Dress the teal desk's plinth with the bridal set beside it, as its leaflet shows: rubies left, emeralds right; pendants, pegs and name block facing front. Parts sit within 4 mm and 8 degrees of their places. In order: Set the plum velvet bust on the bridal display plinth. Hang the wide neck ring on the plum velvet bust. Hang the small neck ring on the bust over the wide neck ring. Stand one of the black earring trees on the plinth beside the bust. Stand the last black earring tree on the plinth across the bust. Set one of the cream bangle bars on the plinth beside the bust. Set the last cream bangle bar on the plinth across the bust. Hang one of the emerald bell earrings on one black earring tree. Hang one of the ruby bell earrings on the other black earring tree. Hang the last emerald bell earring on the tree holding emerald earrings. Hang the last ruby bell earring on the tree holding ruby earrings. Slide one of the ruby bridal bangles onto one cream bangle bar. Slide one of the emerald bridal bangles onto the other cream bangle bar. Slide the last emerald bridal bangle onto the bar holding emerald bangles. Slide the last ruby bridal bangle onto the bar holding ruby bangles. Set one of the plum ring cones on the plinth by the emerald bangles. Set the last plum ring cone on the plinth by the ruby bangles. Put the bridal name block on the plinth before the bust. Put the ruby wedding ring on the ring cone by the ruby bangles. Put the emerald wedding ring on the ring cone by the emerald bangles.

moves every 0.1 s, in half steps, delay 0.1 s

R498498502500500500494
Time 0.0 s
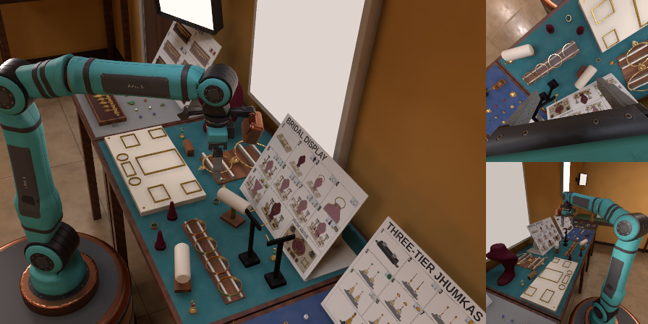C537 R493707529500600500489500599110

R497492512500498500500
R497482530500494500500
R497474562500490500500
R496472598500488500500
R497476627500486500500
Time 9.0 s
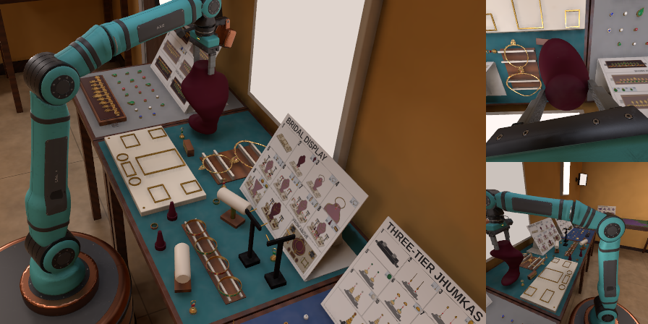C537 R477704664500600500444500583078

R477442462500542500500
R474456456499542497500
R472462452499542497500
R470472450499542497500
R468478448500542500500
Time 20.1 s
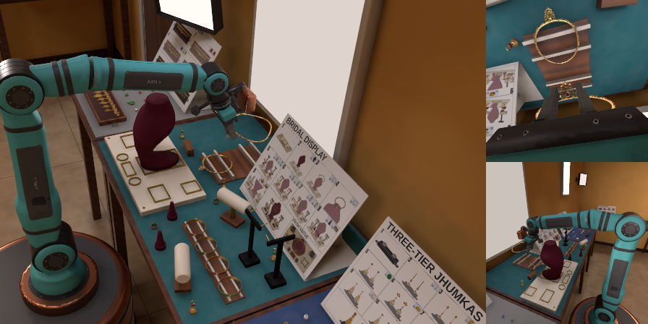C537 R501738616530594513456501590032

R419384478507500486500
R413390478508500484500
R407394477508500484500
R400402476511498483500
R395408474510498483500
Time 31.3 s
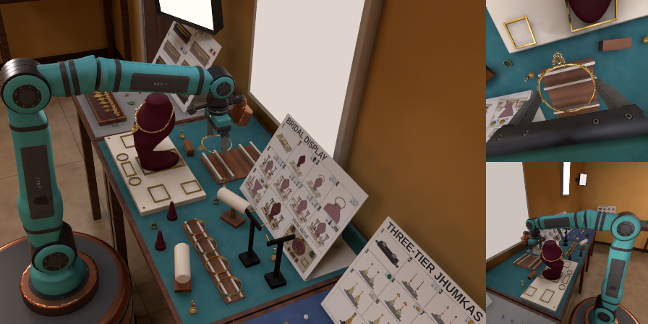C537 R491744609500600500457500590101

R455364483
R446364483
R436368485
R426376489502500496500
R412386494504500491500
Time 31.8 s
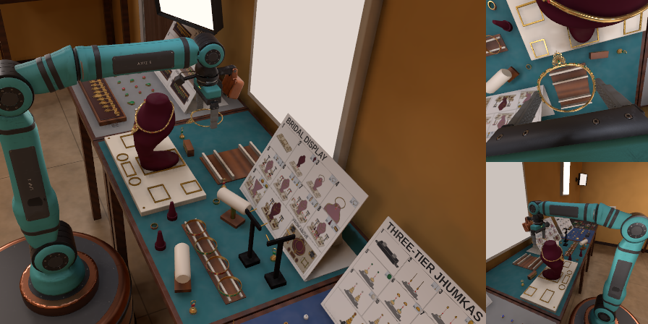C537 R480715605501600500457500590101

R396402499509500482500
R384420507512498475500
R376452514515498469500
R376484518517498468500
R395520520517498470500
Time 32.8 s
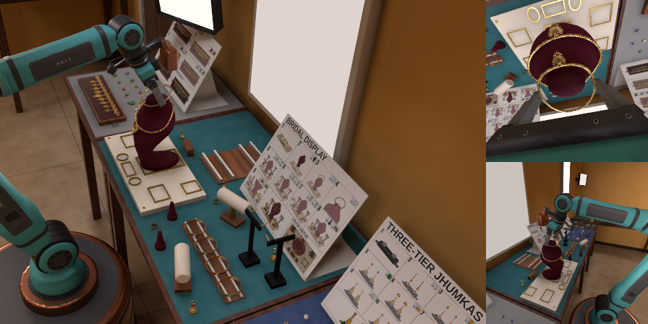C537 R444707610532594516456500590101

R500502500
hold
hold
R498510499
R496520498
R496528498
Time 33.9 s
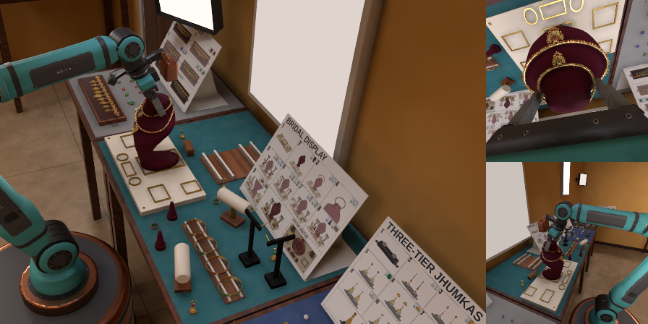C537 R444714609531594516456500590101

hold
R498498499497500501500
hold
hold
R497498501500500500510
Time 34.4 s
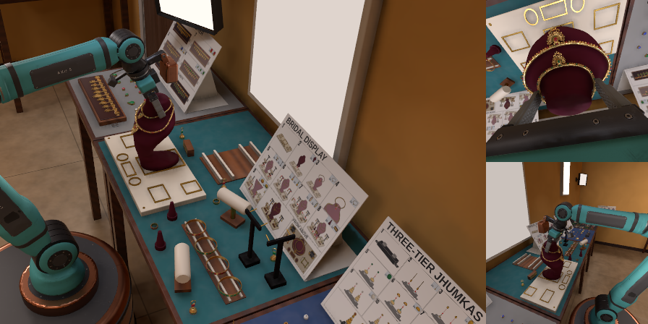C537 R444715609531594515456500590101

hold
hold
hold
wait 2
R493482496
R487464494
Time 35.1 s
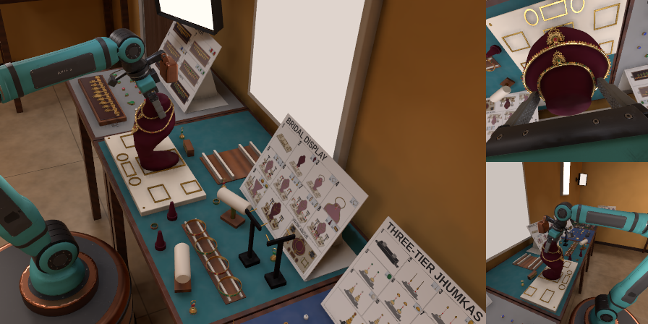C537 R444714609531594515456500590110

R482440487500496500500
R484428479499490502500
R502434459498478504500
R527450440497468505500
R548472423496462507500
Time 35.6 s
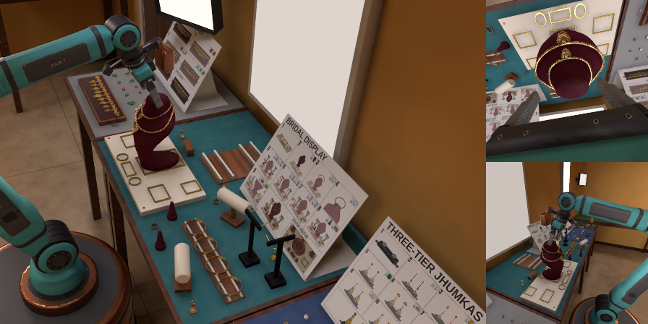C537 R443702602527595517446500584110

R559486414493462507500
R566498409493462507460
R574508403492460506460
R581514395492456506460
R586518387490454507460
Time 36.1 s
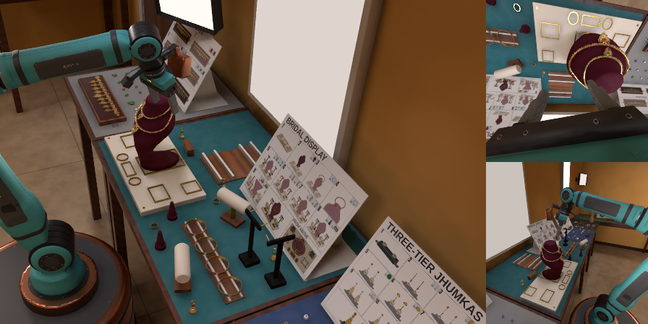C537 R458701582517596520423500564057

R589522385489452506473
R592526385489452505500
R592530385489452505500
R591532384487452502500
R592532383488452503500
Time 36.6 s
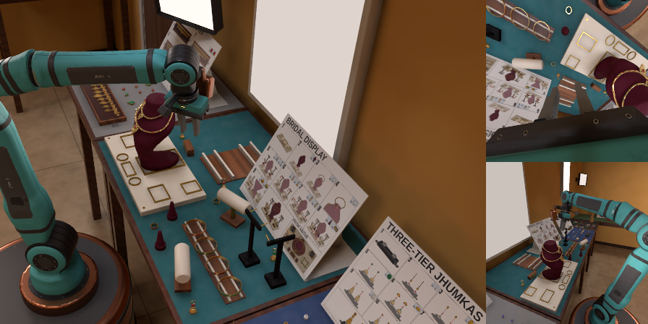C537 R478707557506598518405500532030

R592534385486450503500
R595538385486450502500
R594540386486452500500
R592540387488452499500
R594544388488452498500
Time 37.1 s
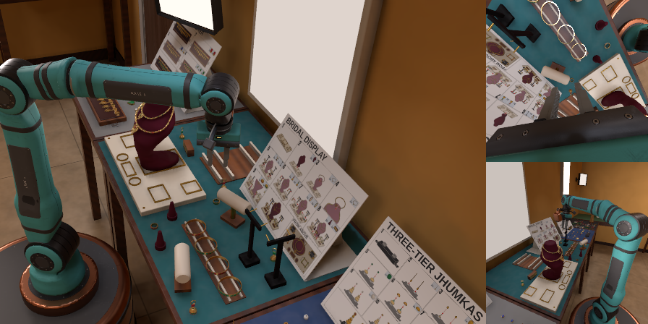C537 R498715532500599510400500495030

R594546391488452497500
R590550397486454496500
R580550406488456498500
R562546428488462497500
R542536453492470497500
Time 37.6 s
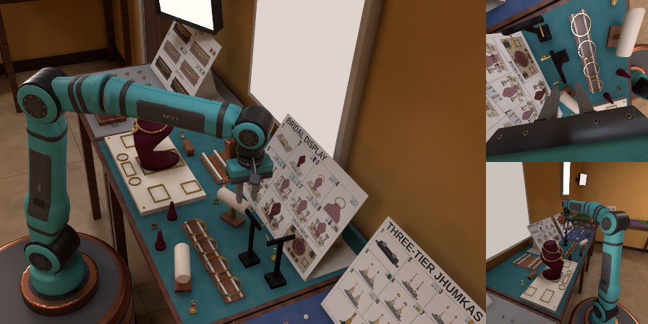C537 R517725510499600503408500461030

R520522478494482498500
R506510492496492498500
hold
hold
hold
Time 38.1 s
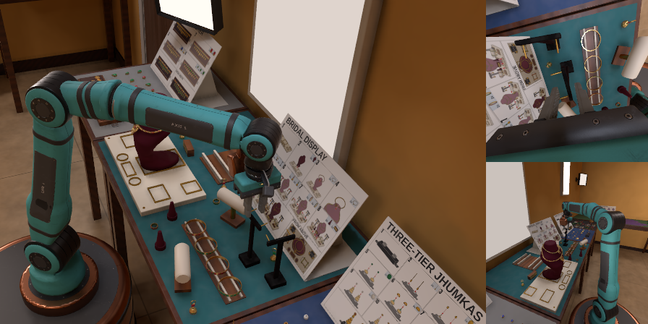C537 R520729507500600500411500454030

hold
hold
R498498504
R497496505
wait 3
R497514501
R496528503
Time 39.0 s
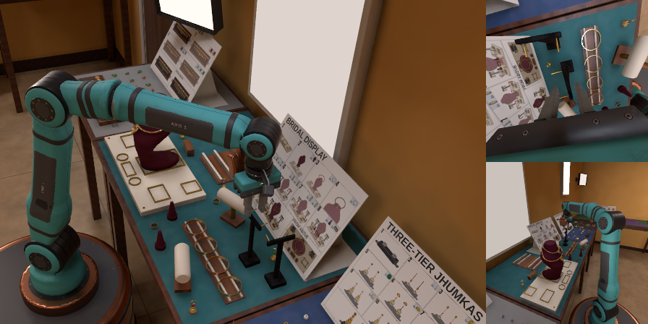C537 R520728507500600500411500454030

R496544503
R496546503
R497542501
R497530501
hold
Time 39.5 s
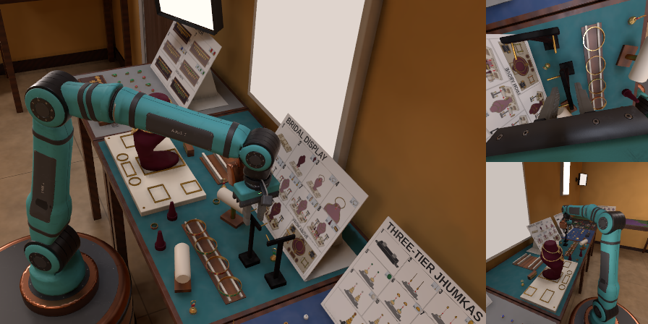C537 R520738507500600500411500454030

hold
R498498504
R499498502500498500470
hold
hold
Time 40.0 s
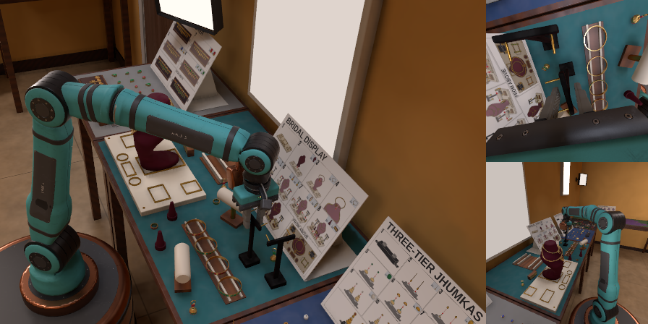C537 R520739507500600500411500454008

hold
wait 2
R496484503
R496466503498504499500
R495440504498516499500
R494424508500530500500
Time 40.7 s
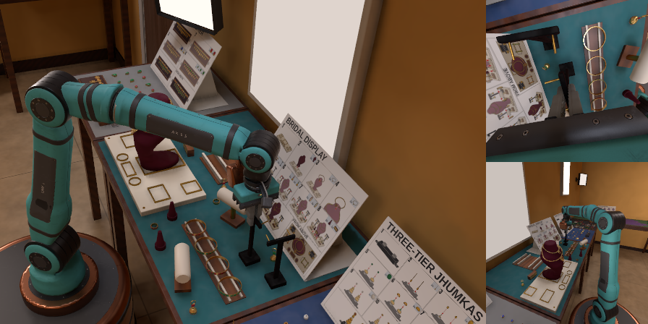C537 R520735507500600500410500456007

R486412520500550500500
R478410532501564498500
R469416547501572498500
R464428553500574498500
R462440560500574500500
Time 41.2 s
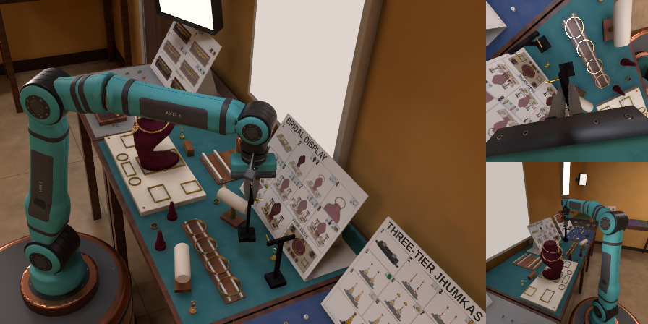C537 R515717514500600500400500501007

R459450562500574500500
R454456568500574500500
R453464569500574500500
R453468570500574500500
R453474571502574499500
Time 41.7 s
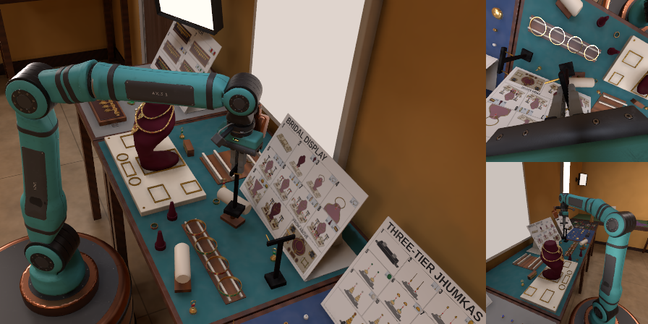C537 R506709529500600500416500555007

R454478571502574499500
R452484571502576499500
R452488571500576500500
R452492571500576500500
R450496570500574500500
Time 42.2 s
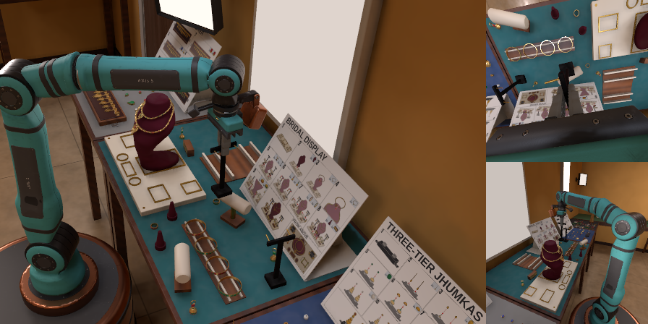C537 R496706544500600500460500592007

R451500573500574500500
R451504571500574500500
R453510571500574500500
R453516569500574500500
R453520568500576500500
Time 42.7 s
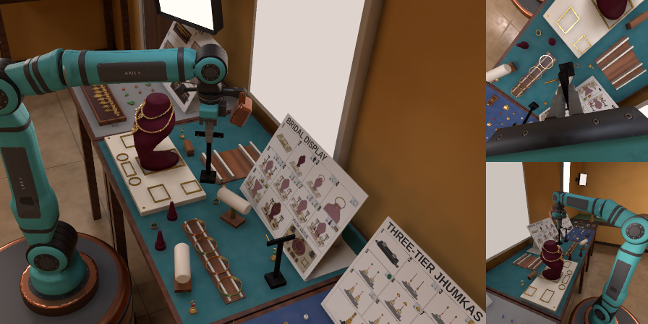C537 R485708560500600500516500599007

R454528568502576500500
R456534565502576499500
R458546561502574499500
R462556554500574500500
R469566545500570500500
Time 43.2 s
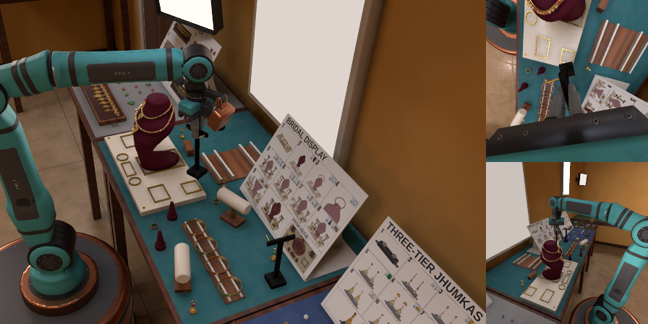C537 R476717574501600500568500574007

R476568533500564500500
R486560519500550500500
R491546509500536500500
R496526502
R497510501500508500500
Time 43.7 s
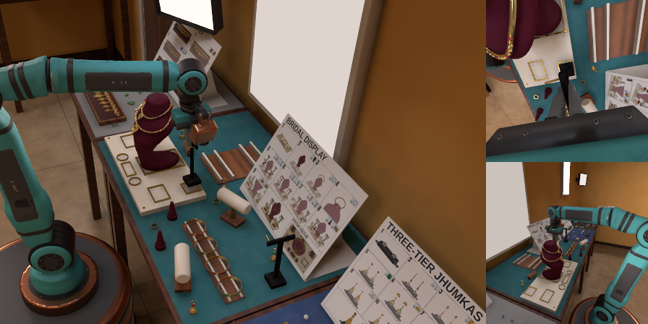C537 R473730579501600500589500545007

hold
R498496499
hold
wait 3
R499496497
hold
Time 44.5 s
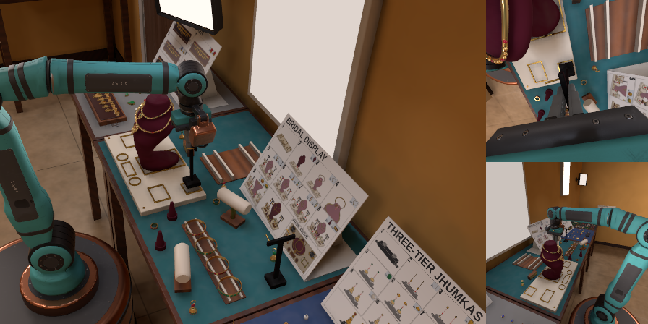C537 R473730578501600500590500544007

hold
hold
R496502498
R496508498499500502500
R497514496
R498514499
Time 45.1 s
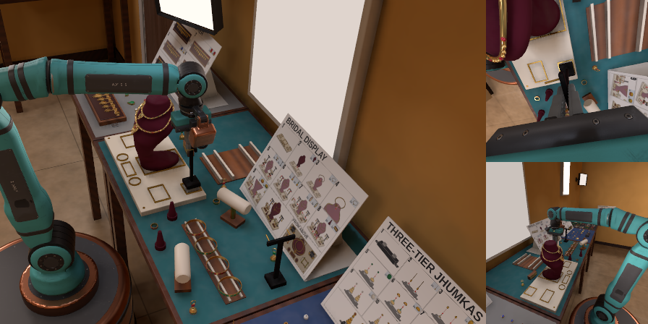C537 R473732578500600499590500544007

R498514499
R496512498
R496508498
hold
hold
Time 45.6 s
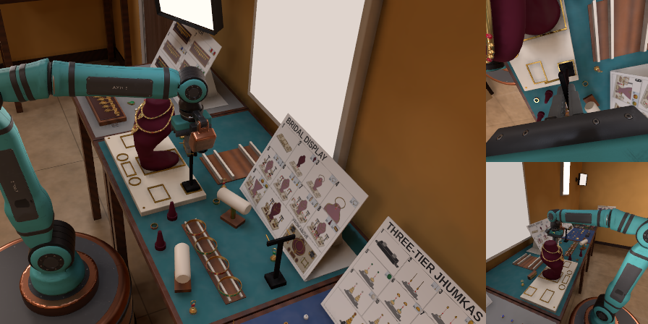C537 R473734578500600499590500544007

R498498499500500500514
hold
hold
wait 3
R499484502
R500468500
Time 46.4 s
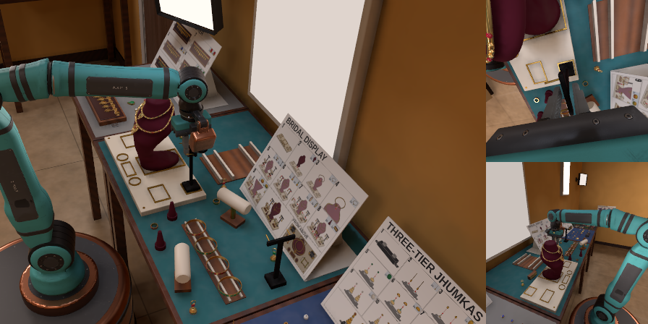C537 R473734578500600499590501544021

R502448496
R507438486
R522444464
R542460438
R561474412500502500500
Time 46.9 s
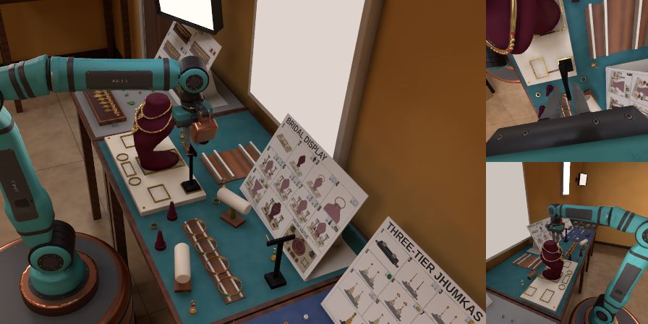C537 R476724574500600499590500544021

R573482398500502500508
R579488389
R580492385
R581494383
R580496385498502499500
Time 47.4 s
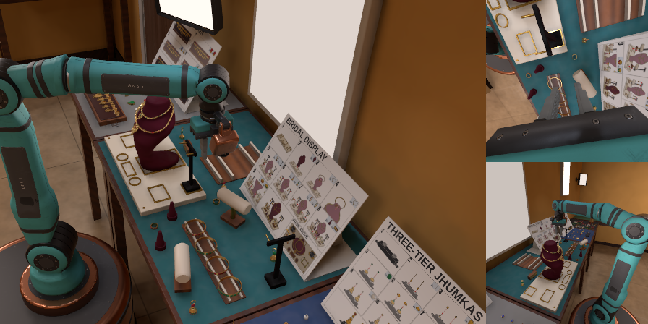C537 R492721552499600500590501543029

R580498385
R580500385
R581502386499502497500
R581504386
R580506387
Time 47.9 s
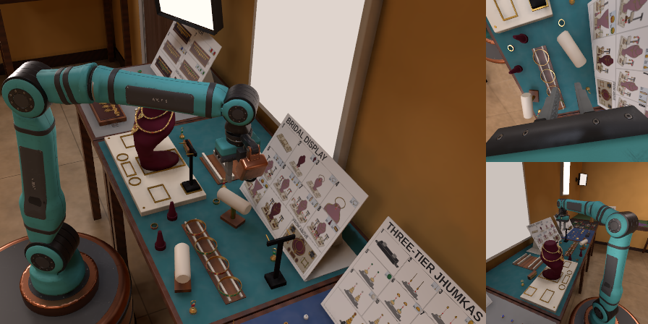C537 R510721526500600500591500542029

R579508387498502499500
R581510388
R580514389
R574518395
R565522406500502500500
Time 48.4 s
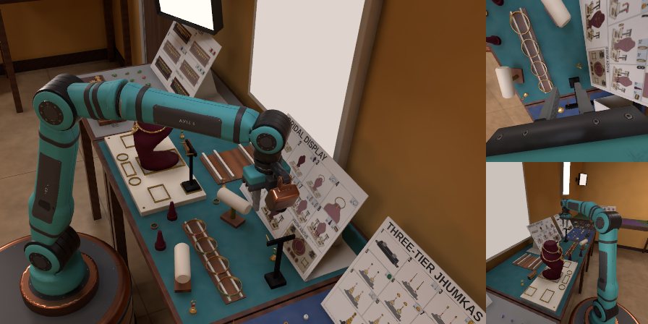C537 R529723501500600500591500541029

R547522431
R531522457
R513514480
hold
R500500500
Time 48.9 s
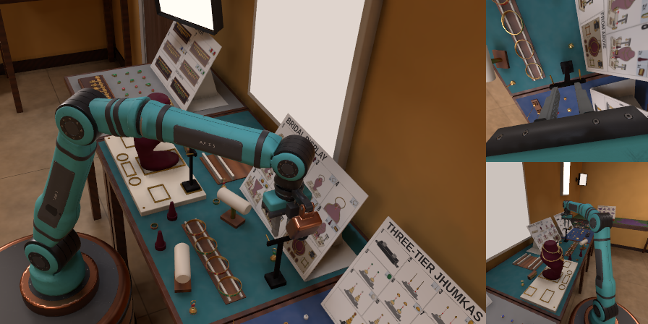C537 R537728489500600501591500541029

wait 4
R498496504
hold
hold
R497496503
hold
hold
R497496501500490500500
R497494501500476500500
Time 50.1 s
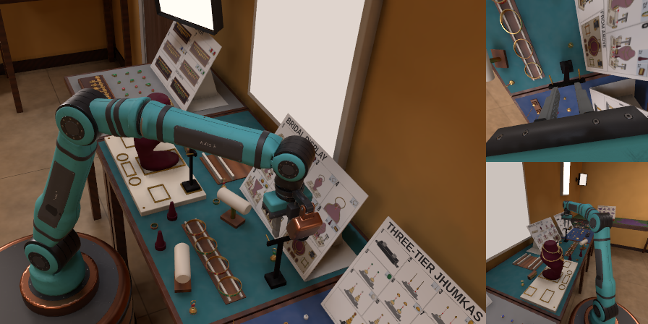C537 R537728489500600500591500541029

R497492501500458500500
R498492504498442499500
R498494503498432499500
R498496503500426500500
R496496502500424500500
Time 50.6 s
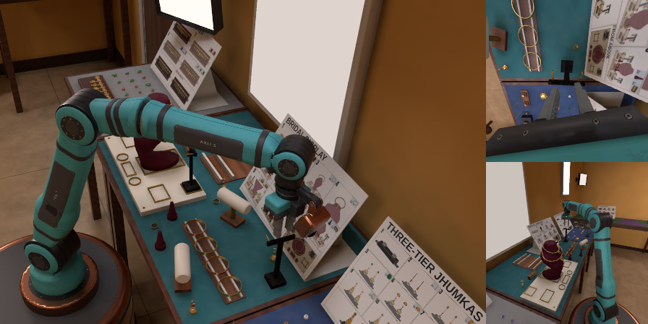C537 R537728489500600500570500572029

R496498501500422500500
R497496502500422500500
R497496504500422500500
R499496503500422500500
R499498502500422498500
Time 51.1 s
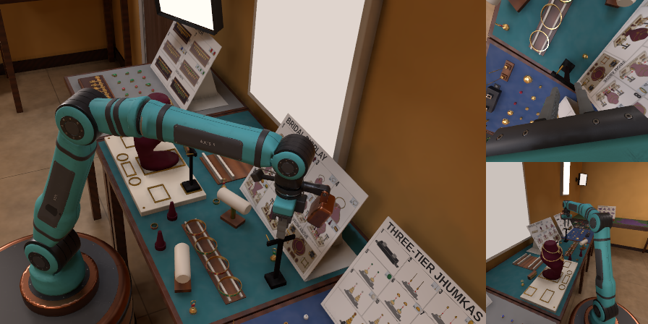C537 R537727489500600500517500599029

R496500502500426500500
R496502502500434500500
R498502502500448500500
R498500501500462500500
R497498501500478500500
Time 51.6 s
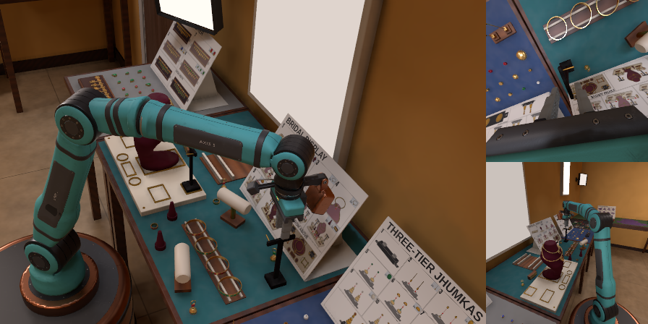C537 R537728489500600500467500594029

R497498501
hold
hold
hold
R499512502
R499528502
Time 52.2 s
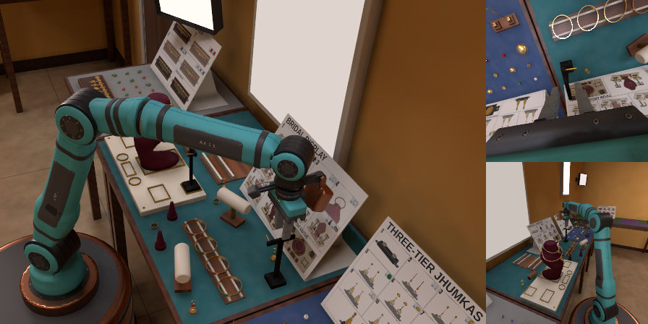C537 R537728489500600500460500592029

R499544502
R499548502
R497540501
R497530501
R497514501
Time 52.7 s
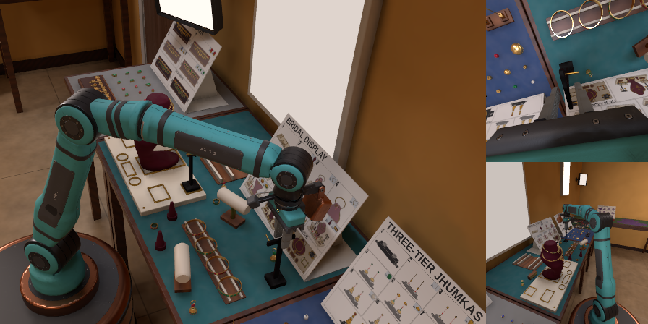C537 R537738489500600500460500592029

hold
hold
R498496504501502498470
hold
hold
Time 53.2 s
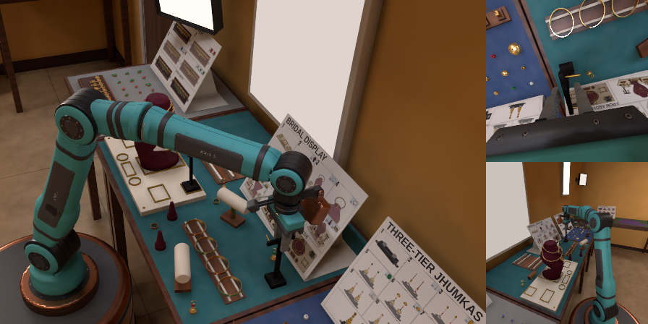C537 R537739489500600500461500592008

R497496501
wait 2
R497482501
R496466505500498500500
R487440516500486500500
R474422535500474500500
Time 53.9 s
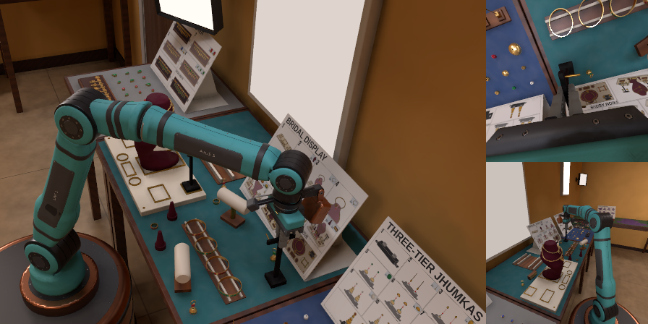C537 R537736489500600500461500592007

R462410566498458499500
R453410593498450499500
R451420615500444500500
R448428622500442500500
R447436628500442500500
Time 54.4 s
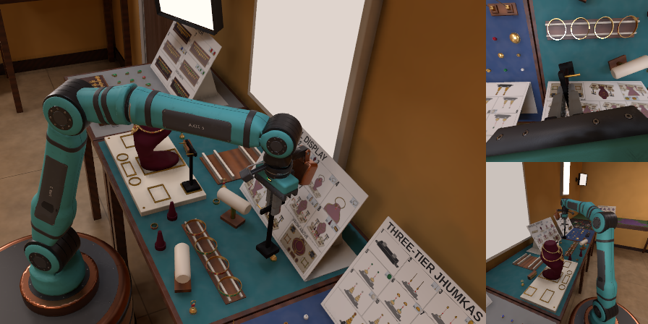C537 R529719507500600500432501573007

R443442630500442500500
R440448632501442502500
R441454633503442501500
R439458633502442499500
R437464633502444499500
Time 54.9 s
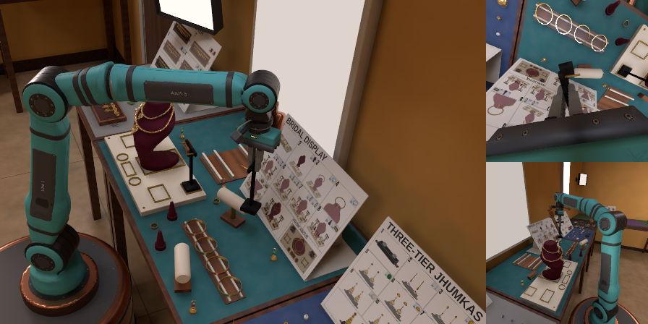C537 R517708535500600500407500537007

R432468635500444500500
R430472635500446502500
R431478635500446500500
R428482634502448500500
R425490631502450500500
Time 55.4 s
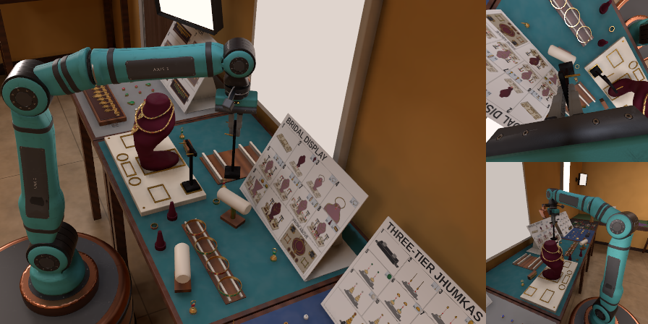C537 R502702564501600499400501495007

R424494630502454502500
R422498629502456500500
R422502629502460500500
R417508627502468501500
R416514626502480501500
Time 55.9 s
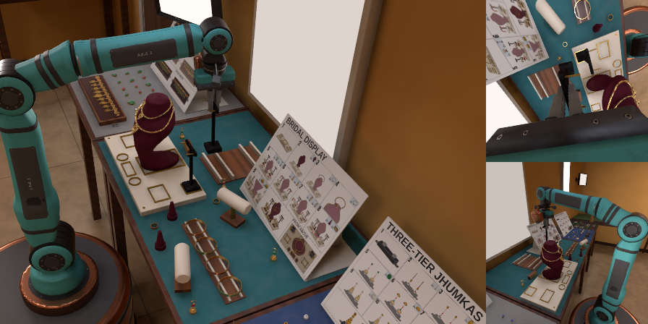C537 R485701593501600500408501462007

R415518624502490501500
R413522623
R412528617
R409536616
R409540611
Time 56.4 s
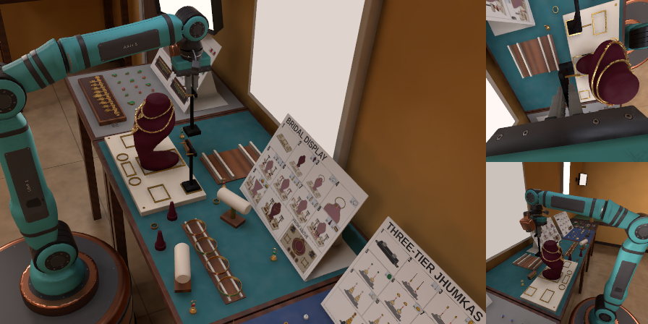C537 R467707619501600500410501456007

R407546610
R407554606
R407560601
R414568589
R422568575
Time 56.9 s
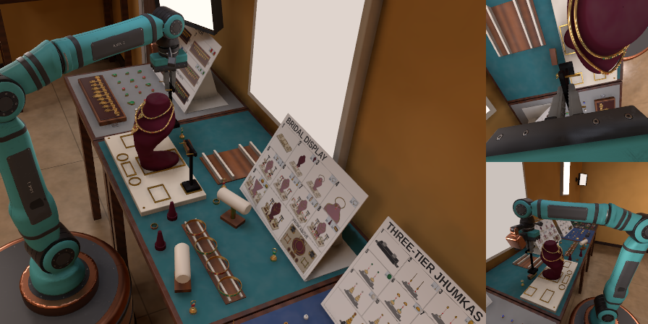C537 R447718643501600500410501456007

R442562554
R461550534
R479530514
hold
hold
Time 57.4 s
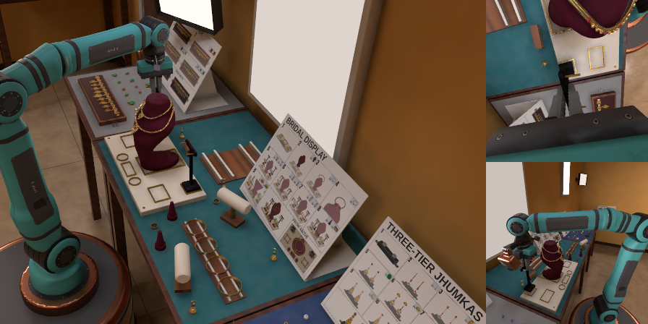C537 R437730653500600501410501456007

hold
hold
hold
R499498497
R500498496
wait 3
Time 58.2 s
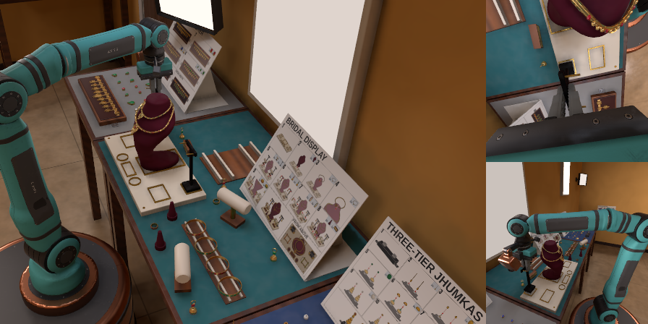C537 R437730652500600501410501456007

R496502498
R495506497499500502500
R495512497
R495512496
R497514496
R497512496
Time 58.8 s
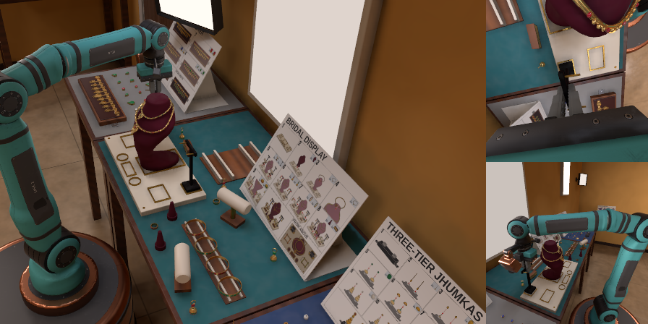C537 R437733652499600500410500456007

hold
R498502499
hold
hold
R499498497500500500514
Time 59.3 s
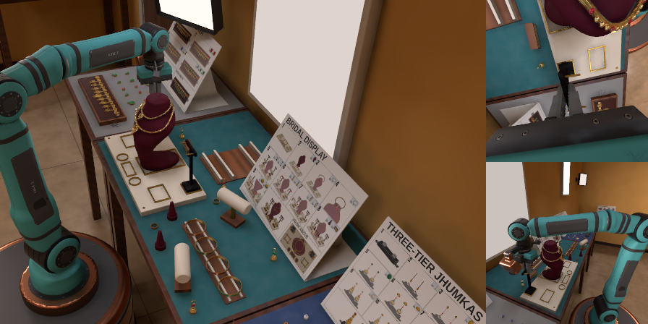C537 R437734652500600500410500456007

hold
hold
hold
hold
hold
hold
